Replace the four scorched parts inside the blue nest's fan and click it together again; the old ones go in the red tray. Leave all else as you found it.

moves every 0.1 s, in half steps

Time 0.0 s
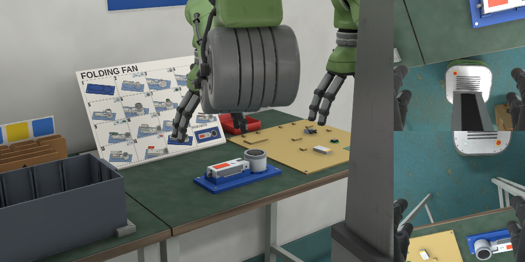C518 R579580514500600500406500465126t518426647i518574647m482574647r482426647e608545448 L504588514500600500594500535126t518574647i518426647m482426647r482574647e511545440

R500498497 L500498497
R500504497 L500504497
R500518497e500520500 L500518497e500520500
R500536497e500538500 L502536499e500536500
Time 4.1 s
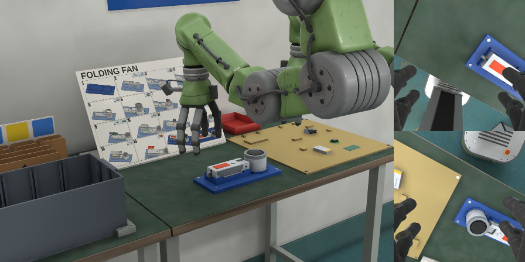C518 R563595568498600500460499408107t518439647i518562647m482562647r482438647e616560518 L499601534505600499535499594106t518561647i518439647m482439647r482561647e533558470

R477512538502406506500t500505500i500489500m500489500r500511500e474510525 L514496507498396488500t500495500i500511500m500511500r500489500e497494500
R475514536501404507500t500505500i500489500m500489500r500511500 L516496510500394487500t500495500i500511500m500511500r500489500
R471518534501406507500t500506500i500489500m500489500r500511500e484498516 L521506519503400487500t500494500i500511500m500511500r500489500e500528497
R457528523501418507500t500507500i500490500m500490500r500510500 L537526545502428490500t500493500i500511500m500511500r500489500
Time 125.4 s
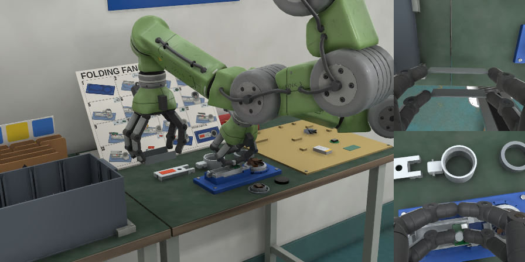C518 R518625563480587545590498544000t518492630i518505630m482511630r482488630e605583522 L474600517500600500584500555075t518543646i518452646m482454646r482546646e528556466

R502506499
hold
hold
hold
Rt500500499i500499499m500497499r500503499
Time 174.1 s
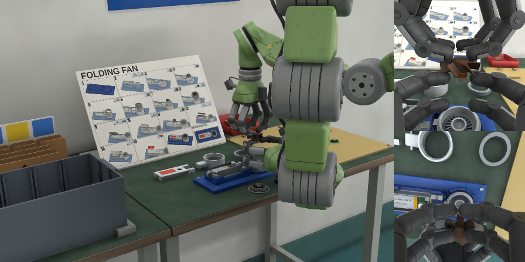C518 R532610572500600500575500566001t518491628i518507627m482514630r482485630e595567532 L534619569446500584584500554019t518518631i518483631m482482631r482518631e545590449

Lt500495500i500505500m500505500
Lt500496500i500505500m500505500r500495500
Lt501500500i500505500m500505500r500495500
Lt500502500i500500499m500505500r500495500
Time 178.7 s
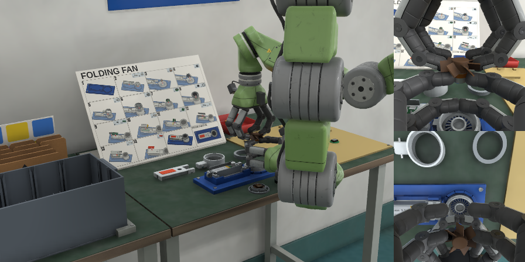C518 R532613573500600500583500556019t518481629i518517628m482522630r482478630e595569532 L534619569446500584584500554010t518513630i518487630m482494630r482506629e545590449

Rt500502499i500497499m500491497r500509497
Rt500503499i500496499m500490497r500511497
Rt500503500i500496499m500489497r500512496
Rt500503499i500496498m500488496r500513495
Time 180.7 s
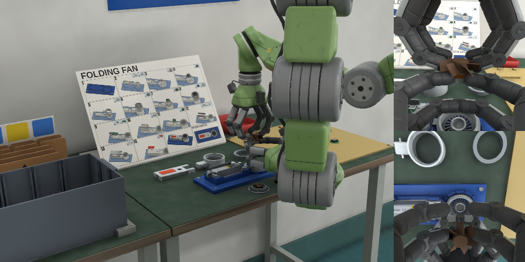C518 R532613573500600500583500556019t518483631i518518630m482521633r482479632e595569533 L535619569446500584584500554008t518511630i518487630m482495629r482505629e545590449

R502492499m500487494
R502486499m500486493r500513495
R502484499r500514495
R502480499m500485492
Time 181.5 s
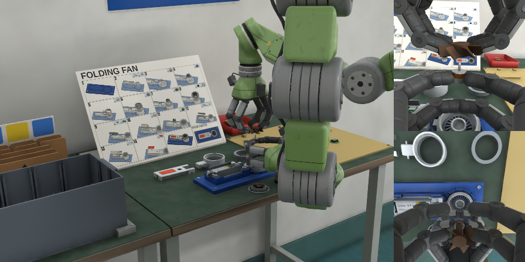C518 R532607573500600500583500556019t518483631i518518630m482520631r482479633e595566533 L534618569446500584584500554008t518511629i518487630m482495629r482505629e545590449

R502494499r500516491
Rm500485492
Rr500517490
Rm500484492
Rr500518490
Rr500518489
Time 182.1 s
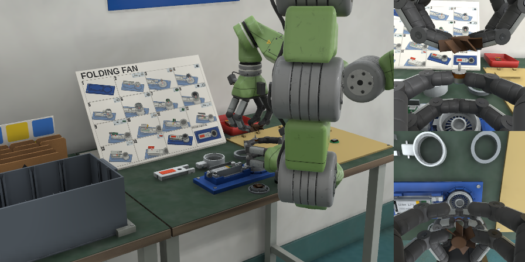C518 R532607573500600500583500556019t518483631i518518630m482519630r482479632e594566533 L534619569446500584584500554008t518511629i518487630m482495629r482505629e545590449

hold
Rr500519489
Rm500483492r500519489 Lt501475478i500538460r500466463
R502496499r500519488 Lt501476479i499537462m500534464r500467465
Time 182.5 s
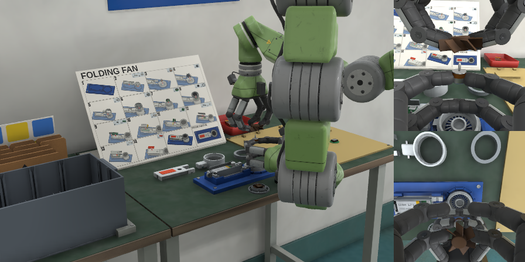C518 R532607573500600500583500556019t518483631i518518630m482519630r482480631e594566533 L534619569446500584584500554008t518511630i518487631m482495629r482505629e545590449

R506486508503502503500r500520488 Lt501479483i499534468m500531470r500469471
R514478523507504505500 Lt501482487i499531474m500528476r500473477
R528484552514508507500m500482492 Lt501485490i499527478m500524481r500477481
R544500583520512509500r500521487 Lt501489493i499523483m500519486r500481487
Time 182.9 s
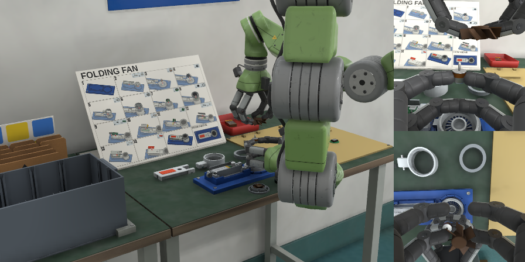C518 R536604581496600507585500553019t518483631i518518630m482519630r482480631e596566533 L534619569446500584584500554008t518511630i518487631m482495629r482505629e545590449

R553512604525516511500 Lt500492495i499518488m500514491r500486491
R558516613527516514500 Lt500493496i499515490m500512493r500488493
R559516615530516514500m500481492r500522486 Lt500493496i499514490m500511493r500490493
R559516615530518514500 Lt500493496i499513491m500510493r500490494
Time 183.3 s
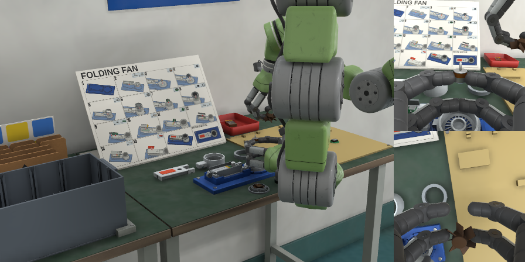C518 R548607605489596526591499542019t518483631i518518630m482520630r482480631e602572534 L534619570446500584584500554009t518513631i518488631m482495630r482505629e545590449

R549516618530518514500 Lt500494497i499512492m500509494r500491495
R535516620531516516500m500480492r500522486 Li499512492
R499514618532510513500r500523486 Li499512493r500492495
R467512616529504510500 Li499511493m500509495
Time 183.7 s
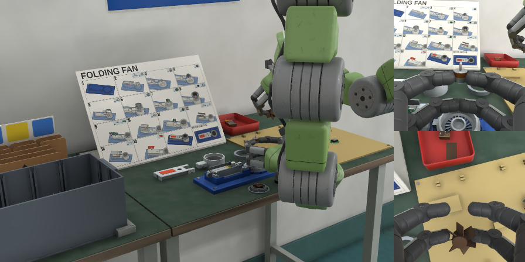C518 R551611631483587546594500534019t518483631i518518630m482520631r482480631e603577538 L535619569446500584584500554009t518513631i518488631m482495630r482505629e545590449

R444512614526500509500r500523485 Li499511493
R436512611526500509500m500479491r500524485 Lt501494497i499511493m500508495
R435510606525500508500 Li499511493
R440508597523500509500 Li499511493
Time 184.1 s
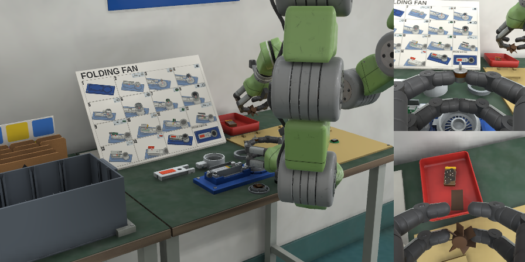C518 R540613652480579558594500533019t518483631i518518630m482520631r482480631e594575551 L534619570446500584584500554009t519513631i518488631m482494630r482505629e545590449

R452504577519498507500m500479490 Li499511493
R467502551515498506500m500478490r500525484 Li499511493
R482500525
R492498506504500502500
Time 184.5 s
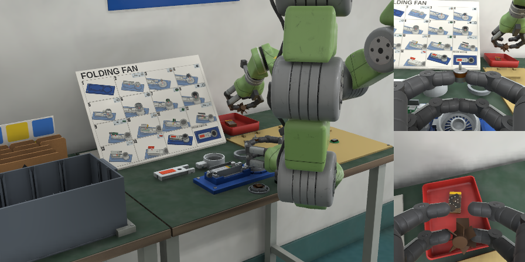C518 R533614665477572565594500534019t518483631i518518630m482520631r482481630e590572559 L534619570446500584584500554009t519513631i518488631m482494630r482505629e545590449

Rr500525484
Rm500477489
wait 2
Rm500476488r500525484
hold
Rr500526484 L499498496
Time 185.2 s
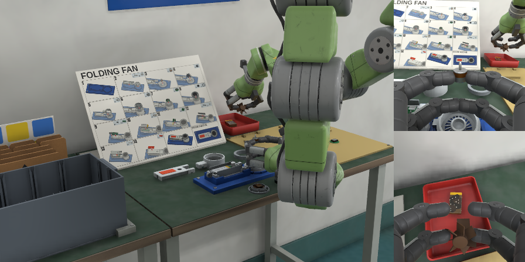C518 R533614665476572565594500534019t518483631i518518630m482520631r482481630e589572559 L534619570446500584584500554009t519513631i518488631m482494630r482505629e545590449

Rm500476487
hold
Rm500475487
hold
Rm500475486
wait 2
Rm500474485
Rr500527483
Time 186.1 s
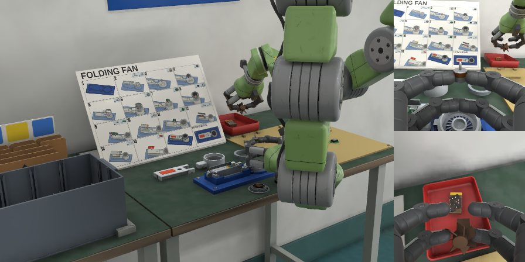C518 R533614664476572565594500534019t518483631i518518630m482520631r482481630e589572559 L534619569446500584584500554009t519513631i518488631m482494630r482505629e545590449

hold
R497508503
R492524509
R491538511m500473484
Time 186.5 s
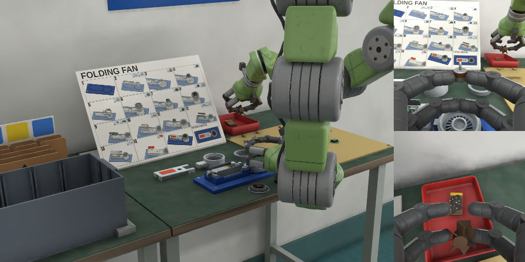C518 R532618666476572565594500534019t518483631i518518630m482520631r482481630e589572560 L534619569446500584584500554009t519513631i518488631m482494630r482505629e545590449

R495548507 L500500500
R498548501
R500542500
R500524497m500473483r500527484
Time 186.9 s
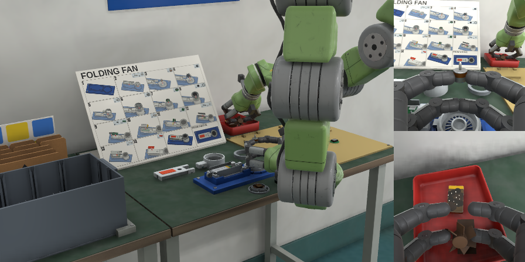C518 R531627667477572565594500534019t518483631i518518630m482520631r482481630e587572562 L534619569446500584584500554009t519513631i518488631m482494630r482505629e545590449

R500508497
Rm500472483
hold
Rt500498500i500502500m500474483r500526484
Rt500493500i500507500m500479485r500520486
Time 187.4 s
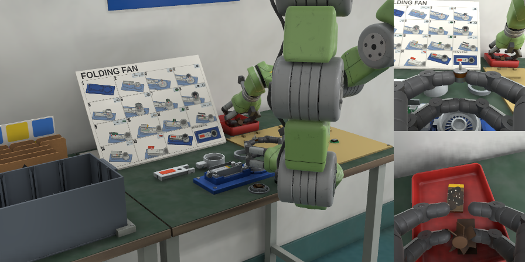C518 R531628667476572565594500534021t518482631i518518630m482520631r482481630e587572562 L534619569446500584584500554009t519513631i518488631m482494630r482505629e545590449

Rt500487500i500513500m500485487r500514488
Rt500487501i500512500m500489489r500510490
Rt500492501m500492491r500508492
Rt500497500i500504500m500494494r500507494
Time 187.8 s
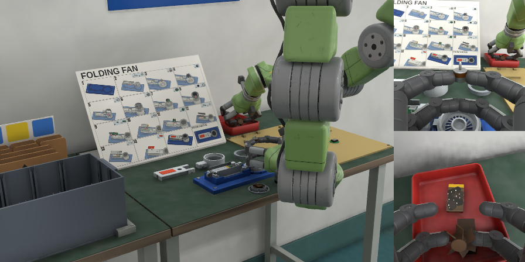C518 R531628667476572565594500534047t518468632i518531631m482520625r482480626e587572562 L534619569446500584584500554009t519513631i518488631m482494630r482505629e545590449

Rm500496496r500505496
Rt500500499m500498499r500502498
Rm500500501r500500501 Lt499494497i501510494r500492496
Rm500502502r500498502
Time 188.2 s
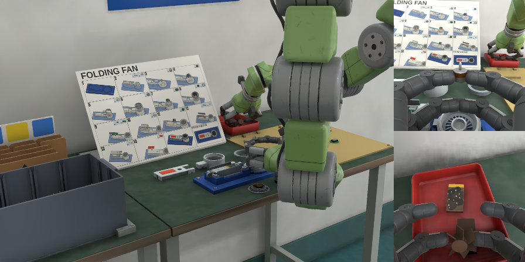C518 R531628667476572565594500534048t518468631i518532630m482521625r482479625e587572562 L534619569446500584584500554009t519513631i518488631m482494630r482505629e545590449

Rm500504503r500497503
Rm500505503r500495502 Li501510494
Rm500506503r500494502 Li501510494
R500496497m500507503r500493502
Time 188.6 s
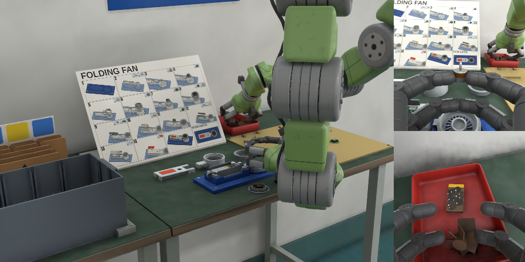C518 R531628667476572565594500534048t518468631i518532630m482527629r482473629e587572562 L534619569446500584584500554009t518513631i518488631m482494630r482505630e545590449

R500494497m500506502r500494502
R500494497
R500494497
R502494499
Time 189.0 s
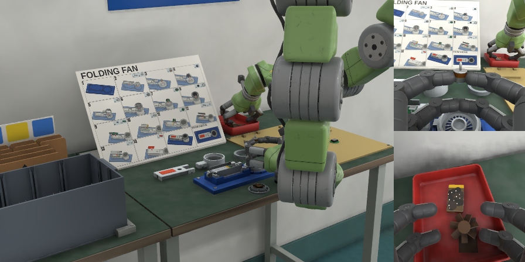C518 R531627667476572565594500534048t518468631i518532630m482531630r482469630e588572562 L534619569446500584584500554009t518513631i518488631m482494630r482505630e545590449

hold
hold
R500498497
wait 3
R500496497
hold
hold
R500490497
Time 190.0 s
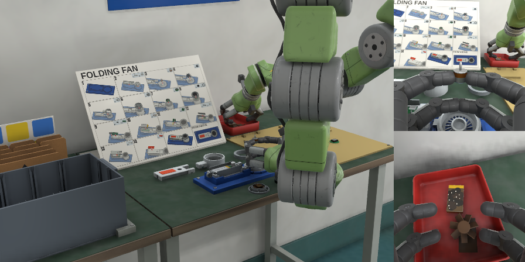C518 R531627667476572565594500534048t518468631i518532630m482532630r482468630e588572562 L534619569446500584584500554009t518513631i518488631m482494630r482505630e545590449

R500482497
R500478497
R500478497
R500486497
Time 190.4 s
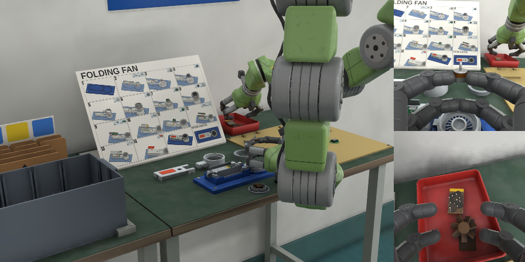C518 R531623667476572565594500534048t518468631i518532630m482532630r482468630e588572561 L534619569446500584584500554009t518513631i518488631m482494630r482505630e545590449

hold
hold
R503478495t500502500i500497500m500497500r500502500
R507458486t500508500i500492500m500492500r500508500
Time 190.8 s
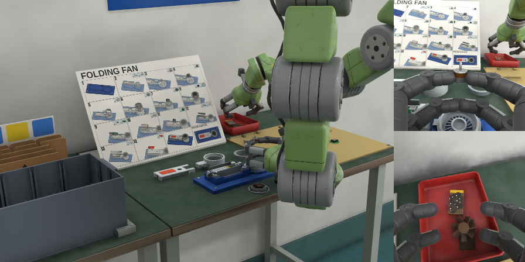C518 R531622666476572565594500534047t518468631i518531631m482531630r482469630e588572561 L534619570446500584584500554009t518513631i518488631m482494630r482505630e545590449

R520440468496500498500t500511500i500488500m500488500r500512500
R530434446492500496500t500506500i500493500m500493500r500508500
R546450420485500494500t500507497i500490496m500490496r500510496
R557476403480500491500t500497500i500498500m500498500r500501500
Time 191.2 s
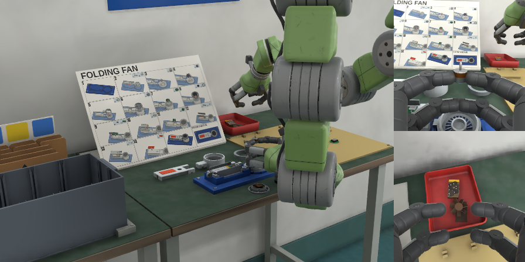C518 R539610653478577560594500534024t518479629i518519629m482519629r482481629e593574554 L534619569446500584584500554009t518513631i518488631m482494630r482505630e545590449

R561490395477502491500t500500501i500498501m500498501r500501501
R559494393475502492500t500501501
R557494390474500491500t500506498i500492497m500492497r500508497
R551492390475506492500t500516491i500476486m500476486r500524486
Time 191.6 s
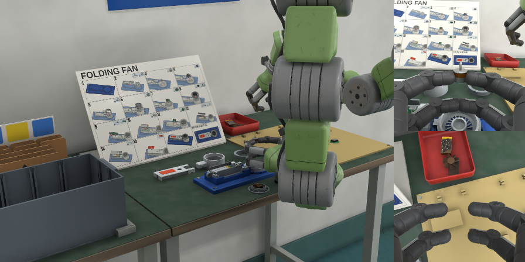C518 R551608631483587546594500534018t518481629i518515629m482515629r482484629e601577541 L534619569446500584584500554009t518513631i518488631m482494630r482505630e545590449

R530488389481536495500t500501501i500501501m500501501r500499501
R507484387486570499500i500508504
R490482388488588502500
R482482390491592502500
